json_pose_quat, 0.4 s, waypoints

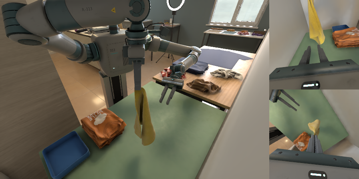R 589 -138 433, 0 0 -100, 84 -55 0, 3. L 536 73 220, 43 -81 -39, -90 -44 -8, 30. Base. Camera 936 -346 699, -72 40 -57, 51 86 -4
{"right": {"position": [0.589, -0.138, 0.433], "rotation": [0.001, 0.879, 0.477, -0.003], "gripper": 0.003}, "left": {"position": [0.536, 0.073, 0.220], "rotation": [0.262, 0.695, -0.461, 0.485], "gripper": 0.030}, "base": [0.000, 0.000, 0.000]}

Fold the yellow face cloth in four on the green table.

{"right": {"position": [0.588, -0.137, 0.433], "rotation": [0.002, 0.918, 0.396, -0.001], "gripper": 0.000}, "left": {"position": [0.547, 0.050, 0.222], "rotation": [0.258, 0.690, -0.445, 0.509]}}
